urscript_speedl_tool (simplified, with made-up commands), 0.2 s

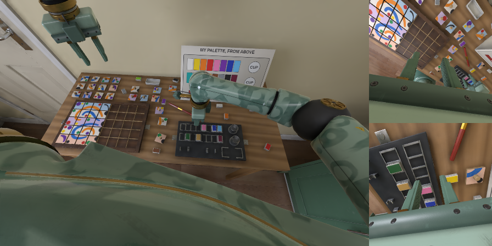R 54 523 297, 1 100 0, 8 0 100, 37. L -284 286 384, 0 100 -1, 93 0 37, 44. Base. Camera 583, 0 88 47, 100 0 0

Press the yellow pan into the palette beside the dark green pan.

right: speedl(in_tool([-0.087, 0.169, 0.047, 0.01, 0.00, 0.03]), a=5)
right: rq_move(169)
left: speedl(in_tool([0.000, 0.000, 0.000, 0.00, 0.00, 0.00]), a=5)
left: rq_move(154)
set_base([0.000, 0.000, 0.00])
